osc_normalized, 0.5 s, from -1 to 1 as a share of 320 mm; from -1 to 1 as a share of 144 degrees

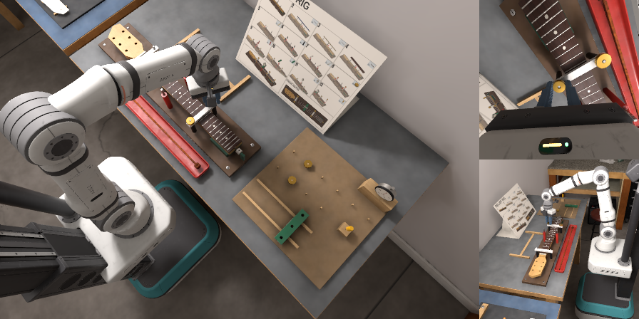R 493 28 93, 0 0 -100, -89 46 0, 24. Camera 251 -363 891, 20 23 -95, 72 -70 -2

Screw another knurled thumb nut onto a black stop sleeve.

[-0.002, 0.001, 0.002, 0.001, -0.002, -0.266, 0.29]
